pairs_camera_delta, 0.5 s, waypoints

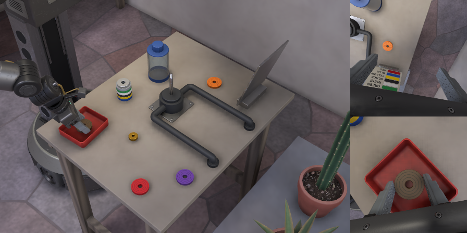R -302 23 1446, 39 47 79, 41 68 -61, 53. L 146 -430 1460, 0 67 74, 62 -58 53, 110. Base. Camera 1119, 0 -67 -74

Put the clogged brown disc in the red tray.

R: position x=+0 y=+7 z=+7 rotation rx=+0.1 ry=+0.6 rz=+0.4 grip=-10 | L: position x=-1 y=-1 z=+0 | base forward=-1 left=+0 turn_left=+0.0
